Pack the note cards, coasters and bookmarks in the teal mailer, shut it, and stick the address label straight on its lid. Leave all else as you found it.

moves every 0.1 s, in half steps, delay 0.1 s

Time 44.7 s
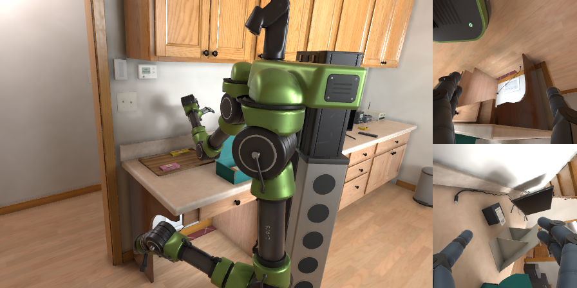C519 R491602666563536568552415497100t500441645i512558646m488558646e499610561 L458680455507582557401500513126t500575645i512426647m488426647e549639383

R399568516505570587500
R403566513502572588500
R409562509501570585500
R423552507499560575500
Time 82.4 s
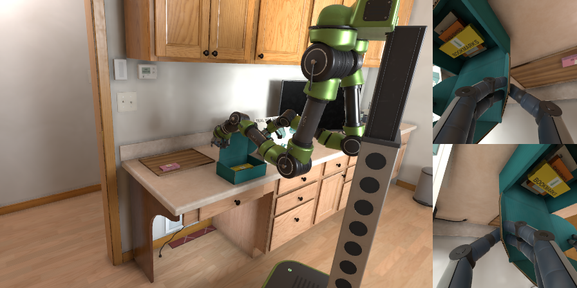C519 R570615629432570522471501404000t500491644i512504645m488506645e674592553 L517615588494578562400498493000t500509643i512496644m488495645e586594486

Rt500525485i500482490m500482490 Lt500477487i500518490
hold
hold
hold
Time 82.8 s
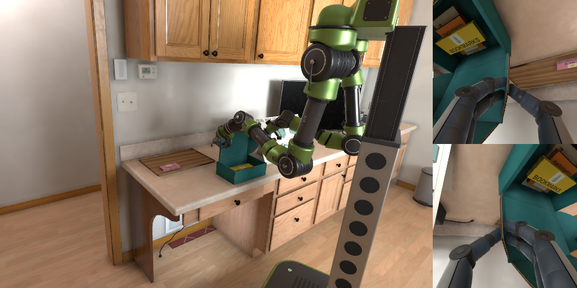C519 R570615628433569527464502407000t500492644i512505645m488506645e675592554 L518615588490578561401498487000t500509643i512496644m488495645e586594486

R494502484501506503500t500523487i500484491m500484491 L519502502504492502500t500479489i500516492m500515492
R490504471503510504500t500519490i500486493m500486493 L534504503505484503500t500483492i500513494m500513494
R486506460505510507500t500517492i500488495m500489495 L544506506508484506500t500485493i500511495m500510495
R484506459509506509500t500515493i500489495m500491496 L546508506512492508500t500487494i500511495m500507496
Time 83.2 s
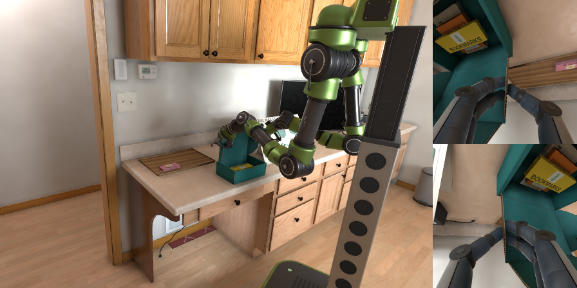C519 R569615625433568531460503408000t500491644i512507646m488505645e676592556 L521615588485577562402498480000t500510644i512494645m488497645e588595484

R488510461511502510500t500514494m500494497 L543512503513498511500t500488494m500505497
R492516461514500511500t500513494m500496498 L541516498516500512500t500489495m500502499
R503522461517500515500t500512495i500487494m500497499 L537524487522500515500i500512494m500500501
R512530461519500520500t500511495m500498499 L535530479525500517500t500489496m500498501
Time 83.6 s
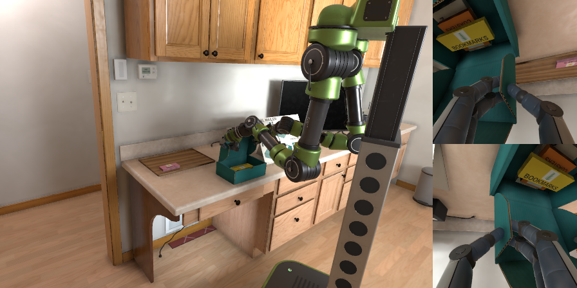C519 R568617619430561537458507410000t500491644i512511647m488504645e682590558 L527617588479570568403493477000t500512644i512491647m488498644e592595477

R521540461522500524500 L534540472531500519500
R524548460523498526500t500511496m500499500 L533548467534500521500t500491497m500504498
R524556463525498527500t500510496 L532556466536500522500i500515493m500504498
R525560467525498527500i500484492 L528562469537500520500
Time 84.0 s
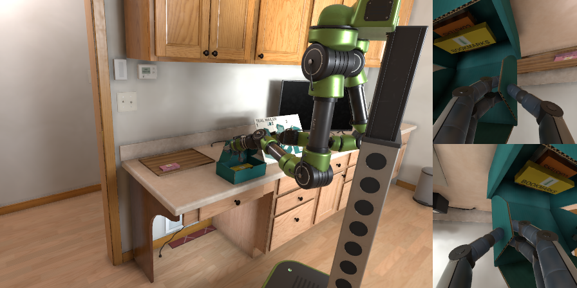C519 R572623613423545545455512411000t500491644i512511648m488504645e691587562 L531623582470553579405487473000t500511644i512491647m488498644e598595464

R522562473525498527500i500482491 L524564474537500520500i500515492
R518562477523498526500t500509497i500481491 L522564477535502519500
R515562483521498526500 L516564481533502518500
R511556486520498523500 L514558485530502517500
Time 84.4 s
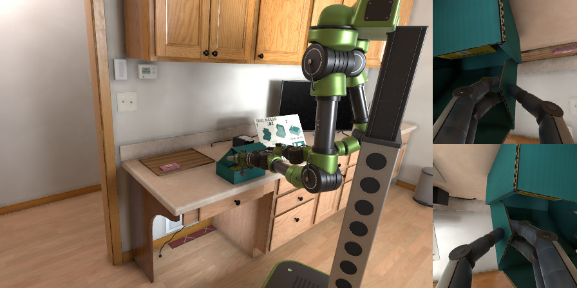C519 R575632610417525550453517413000t500491644i512510647m488505645e692587567 L534632578464532588407482469000t500512644i512492646m488498644e600594457

R507544490515498516500 L511544492523504513500
L508526497
R497498501497500496500 L502500501496502498500
R495476506491500487500 L496478505484500492500
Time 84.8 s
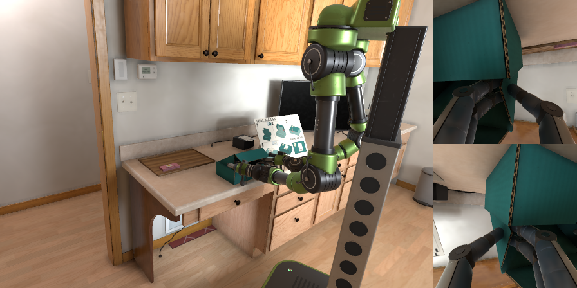C519 R576637609415516551452519414000t500491644i512509647m488505645e689588569 L535637577464522591407481468000t500512644i512492646m488498644e600594458

R493460510484500479500 L491462509476502486500
R491456514482500478500 L490456511472502484500
R491466509486498482500i500483490m500499499 L493466510478504490500
R493480505
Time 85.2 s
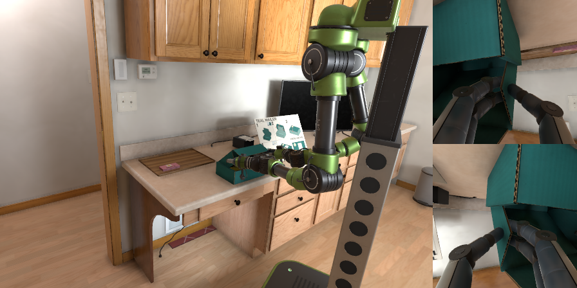C519 R576631610418528549453516413000t500491644i512509647m488505646e693587567 L534631578465535587406483470000t500512644i512493646m488498644e601594457

L501494503495502497500
hold
hold
hold
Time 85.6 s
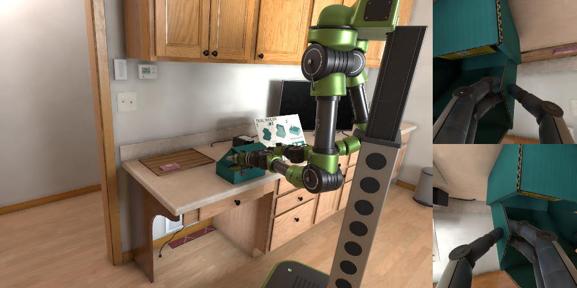C519 R575630611418531548454516412000t500490645i512509647m488505645e694586565 L533630578467538586406484471000t500513645i512492646m488498644e601594457

Rt500505498i500491496 Lt500496499i500507497m500501500
Rt500499500i500500501m500499500 Lt500499500i500501500m500500501
Rt500498500i500501500m500502500 Lt500501500i500498500m500498500
Rt500497500i500503500m500503500 Lt500503500i500497500m500497500
Rt500497500i500504499m500505500 Lt500504499i500496499m500496499
Rt500492500i500509499m500511500 Lt500508500i500490500m500487501
Rt500490500i500509500m500512501 Lt500518500i500482501m500478502
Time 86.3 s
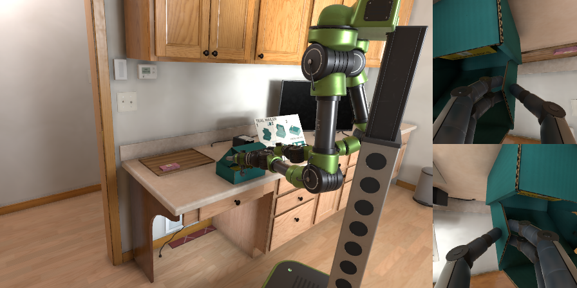C519 R575630611418531548455516412007t500486645i512512647m488508645e694586565 L534630578467538586406484471008t500517645i512489646m488495644e601594457

Rt500491500 Lt500527500i500477501m500474503
Rt500497500 Lt500517500m500478501
Rt500501501m500503501 Lt500506500i500489500
Lm500493500
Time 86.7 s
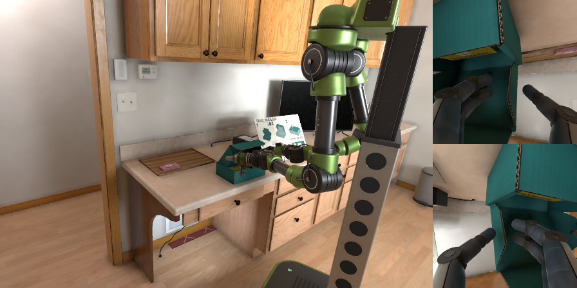C519 R575630611418532548455516412025t500477645i512520647m488519646e694586565 L534630579467538586406484471055t500540645i512467647m488469646e601594457

hold
R504500497 L504500497
R506500492 L505500494t500499500
R515502483 L513502482
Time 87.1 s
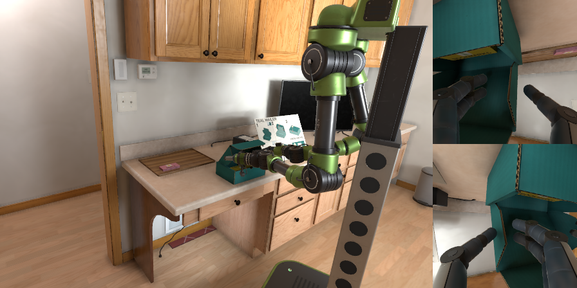C519 R575630611418532548455516412024t500479646i512520647m488520647e694586565 L534630578467539586406484471056t500538645i512465647m488465647e601594457

R527506471 L522504468
R542506464 L525506452
R558504463 L526504437
R568486484489508495500 L523488433488502506500
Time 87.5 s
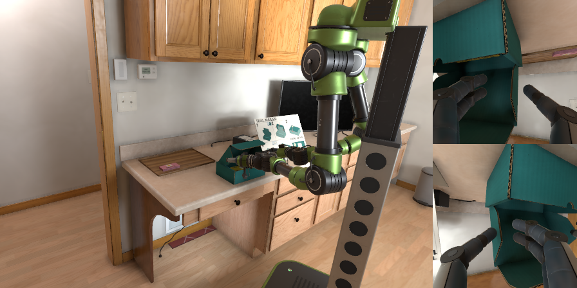C519 R581631605418532548455516412024t500479646i512520647m488520647e698584572 L537631572467539586406484471056t500537645i512465647m488465647e603592451

R575458523469524485500 L527460440471504515500
R560436555452530479500 L527434458456506521500
R530428572450524478500 L530424474452508521500
R497428576453514482500 L531422491454510518500
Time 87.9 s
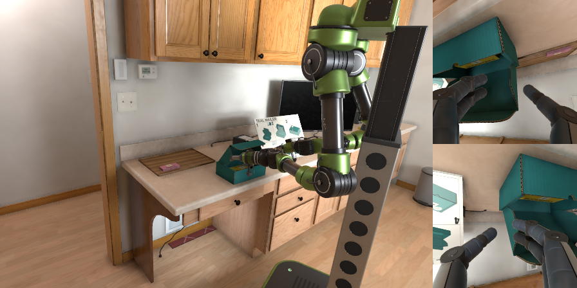C519 R591624612429550550444502417024t500479646i512520647m488520647e705579563 L542623564465551578407470478056t500537645i512464647m488465647e604590442

R462432584454504485500 L531424510452514512500
R433438588451498483500 L530426530449518509500
R398452582444492482500 L528430553445524504500
R370468571437486479500 L526436570444528502500
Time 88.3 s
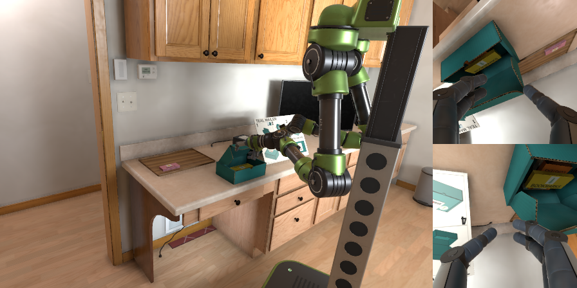C519 R585615623434566537442487420024t500479646i512520647m488520647e691585549 L546612565466567566408461493056t500537645i512464647m488465647e601591445

R350492550433480479500 L523440586439536497500
R341514530433474479500 L519440600436542496500
R342538510431472482500 L513440606432552494500
R348558498432470485500 L509442606428558492500
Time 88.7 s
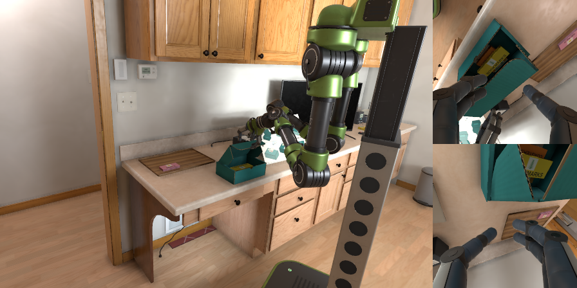C519 R557617631442581498449461424024t500479646i512520647m488520647e646595571 L550602581480589542411466529056t500537645i512464647m488464647e593596477

R364580483435470491500 L500464591433560492500
R385594471440472496500 L492488572441554494500
R424576473458480500500 L489504541461538497500
R461544479
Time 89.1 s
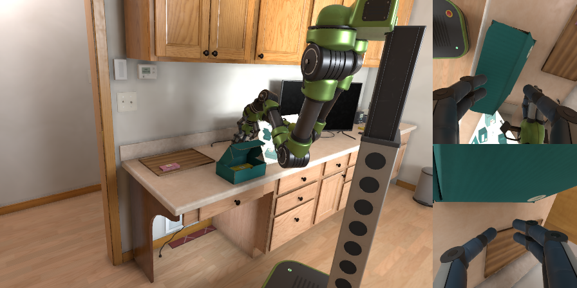C519 R537630627448576461458438434024t500479646i512520647m488520647e627590586 L550599595492599512424486563056t500537645i512464647m488464647e586590504

L499502502494508499500
hold
hold
hold
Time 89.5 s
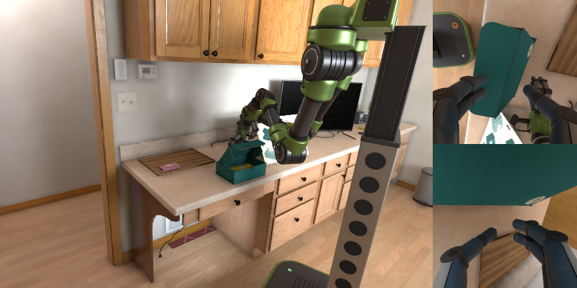C519 R535632626448574458460435435024t500479646i512520647m488520647e626589587 L550599595492599510426488566056t500537645i512464647m488464647e586589505

hold
hold
R500500500 L499500497
hold
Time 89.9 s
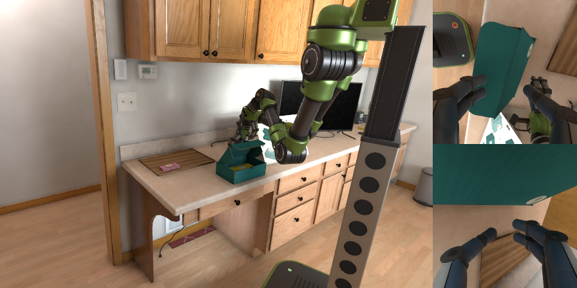C519 R535632626448574458460435435024t500479646i512520647m488520647e626589587 L549600595492599510426488566056t500537645i512464647m488464647e586589505

hold
hold
R498512495t500506500i500495500m500495500 L502524496
R495526491498502499500 L504548495
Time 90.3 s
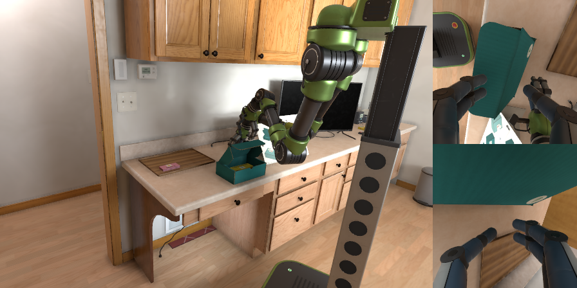C519 R535632626448575458460435435024t500479646i512520647m488520647e626589587 L549600595492599510426488566056t500537645i512464647m488464647e586590505

R495540487t500506500i500495500m500495500 L508566488
R495544487t500506500i500495500m500495500 L512566484
R498540486t500506500i500495500m500495500 L513558482
R500532487t500506500i500495500m500495500 L513554482
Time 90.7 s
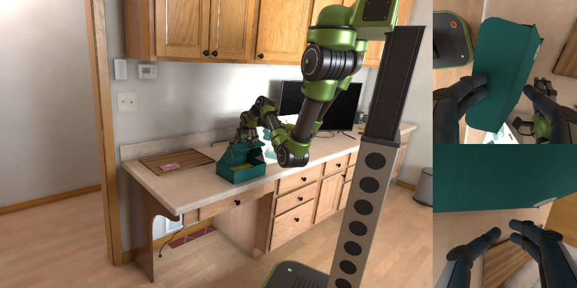C519 R534640625448574457459435436008t500488646i512513647m488513647e626590586 L551611593492599510426488566056t500537645i512464647m488465646e588592499

R503520488t500506500i500495500m500494500 L512562484
R504510491t500505500i500495500m500494500 L510570485m500499500
R503504493i500494500m500494500 L504566491505500504500
Rt500504498i500497499m500497499 L500552500508500506500
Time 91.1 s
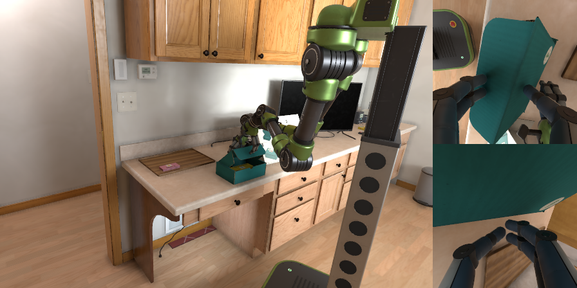C519 R535642623448574458459435436000t500494646i512507647m488507647e627590585 L552621591492599510426487566056t500537645i512464647m488463646e589593493

Rt500512494i500491496m500491496 L495536506
Rt500516491i500488494m500487494 L492526512502500501500
Rt500522486i500482491m500482490 L493522510503500504500
Rt500515492i500488495m500488494 L496522505506500505500m500503501
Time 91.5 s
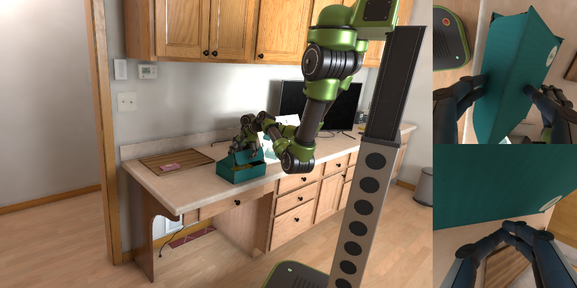C519 R535643623448574458459435436000t500499643i512503645m488503646e627590585 L551627593490599513427484566058t500537645i512464647m488461646e590593492

Rt500508496i500494497m500493497 L501524498513500511500m500504501
Rt500501500i500500499m500499500 L507528490516500512500m500502500
Rt500498500i500502500m500501500 L511530486519500516500t500495499i500505499m500505499
Rt500498500 L512530484520500514500t500494499
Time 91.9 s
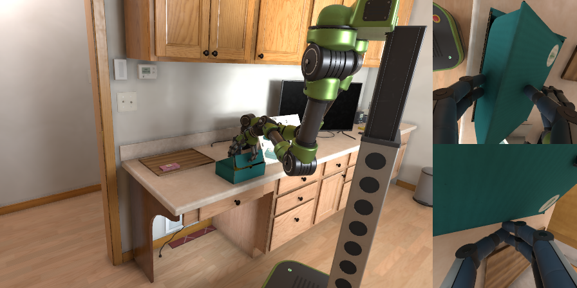C519 R535643623448574458459435436000t500498644i512505645m488504646e627590585 L552631592484597520428475565058t500538645i512464647m488461647e591595486

L509522486508500506500
L506514492495500496500i500503500
L504508495486500489500i500502500
L504506495483500485500t500494500
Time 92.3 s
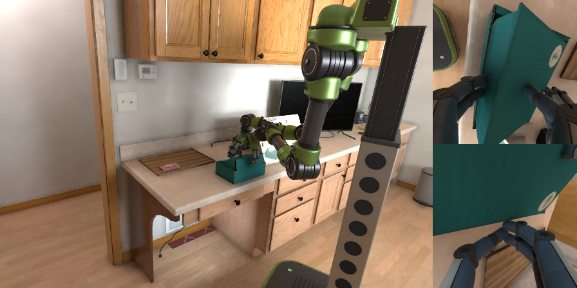C519 R535643623448574458459435436000t500496644i512505645m488505646e627590585 L552634591483596522428473564056t500537645i512466646m488463646e592595483

L503504495486500489500
Li500502500m500501500
Ri500499500 Li500502500m500502500
Lt500496500
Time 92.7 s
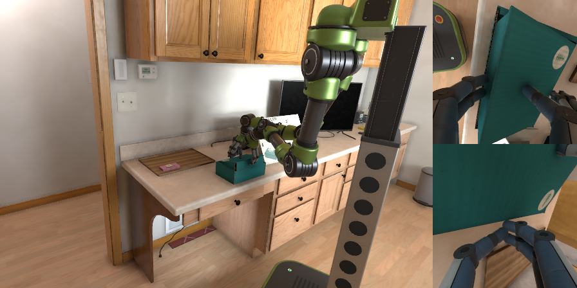C519 R535643623448574458459435436000t500496644i512505646m488505646e627590585 L553634591488598516427480566053t500536645i512468646m488465646e591595486

Lt500498500i500498500m500501500
Lt500497500i500499500
hold
Lt500499500i500498500
R502496496t500501500
Lm500499500
hold
L501500498t500499500i500499500
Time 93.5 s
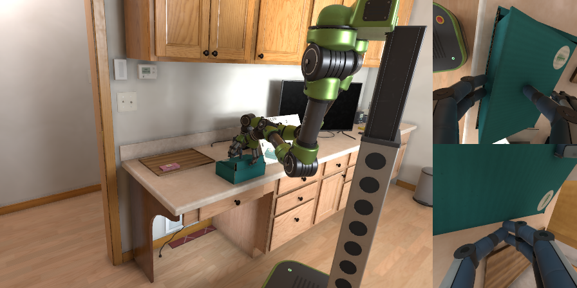C519 R535642623448574458459435436000t500497644i512505646m488505646e627590585 L553634590488598516427481566056t500537646i512465646m488464646e591595486

Lt500500501i500498500
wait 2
L500506500489498490500t500504500i500495501m500496501
L500512500479496483500t500505499i500496500
Ri500499500 L500516500475496479500t500505499
L501520498476498482500t500503500m500498500
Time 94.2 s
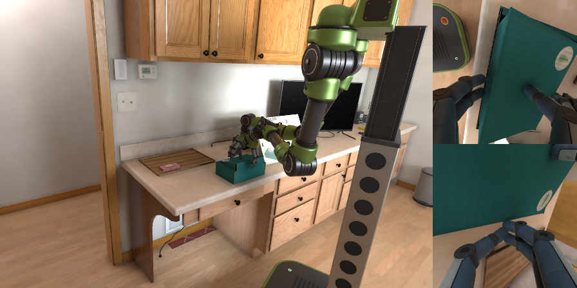C519 R535642623448574458459435436000t500497644i512505646m488505646e627590585 L553635590493599509426489566063t500541645i512461647m488461647e590594492

R501492503 L502520496483500485500
R504480506 L502520496489500490500
R509458513 L503518495
R514444518
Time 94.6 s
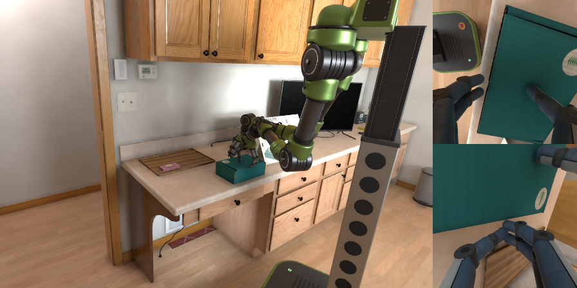C519 R535641624448574458459435436000t500497644i512505646m488505646e627590586 L553638590500600500425501566066t500543645i512460646m488460647e588593495

R514452513 L502494496502500501500t500499500
L502478496505500504500
L501476498t500498500
Lt500498500
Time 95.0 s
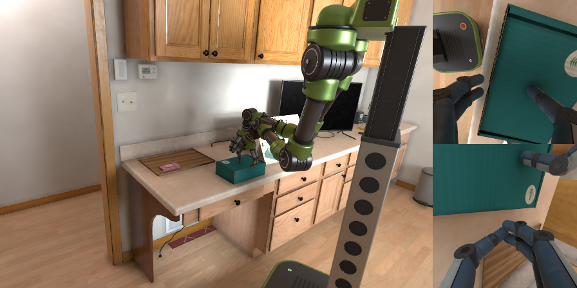C519 R537634626448574458459435436000t500497644i512505646m488505646e627590586 L554637590500600501425499566066t500543645i512460646m488460647e589593494

L501492498
R501498498
hold
hold
